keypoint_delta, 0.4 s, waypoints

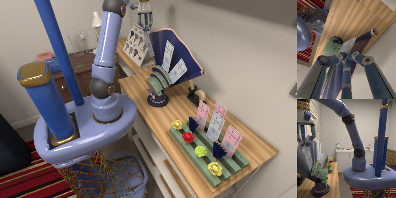R -20 333 1048, 4 100 -6, 89 -1 46, 0, tips 0 -8 146, 6 4 146, -5 4 146. Base. Camera 754, -1 65 76, 100 2 0

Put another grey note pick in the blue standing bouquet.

R500510496495500497503500501t500513493i486491490m515490489 B500500500
